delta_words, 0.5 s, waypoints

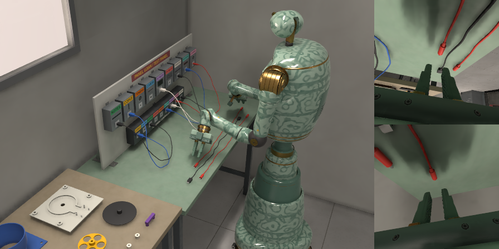R 349 1223 2345, 30 76 58, -89 1 45, 21. L 51 1223 1749, -28 77 -58, 90 0 -43, 21. Base. Camera 1290, 0 51 86, 100 0 0

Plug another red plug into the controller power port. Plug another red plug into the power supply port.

R right 6 down 51 away 7 tipaway 0 L right 2 down 50 near 7 tipaway 0
